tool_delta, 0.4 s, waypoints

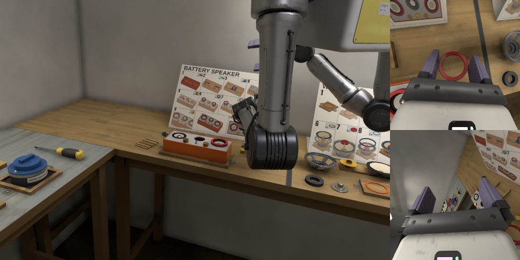R 236 157 1177, -87 21 44, 40 83 38, 94. L 261 416 1050, 43 67 61, 82 0 -58, 62. Base. Camera 519, 3 37 93, 100 -7 0

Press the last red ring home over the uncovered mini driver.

R500500500 L455360436531500473491 B500500500
